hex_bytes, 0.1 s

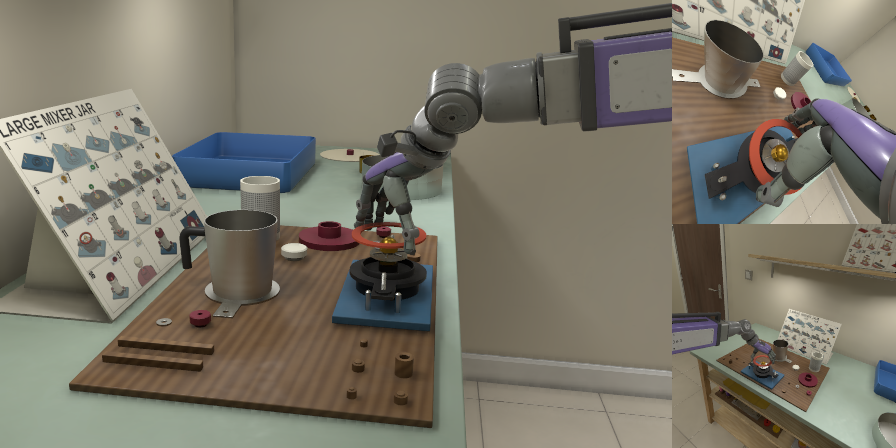R 74 297 915, 0 100 -1, -52 0 86, 93, tips 14 -12 121, 22 103 119, 4 104 123, -12 101 119, -28 97 101. Base. Camera 406, 1 30 95, 100 -2 0

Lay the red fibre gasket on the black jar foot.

7F680381880080080014E800800800800800800800800800800800800800800800800800800
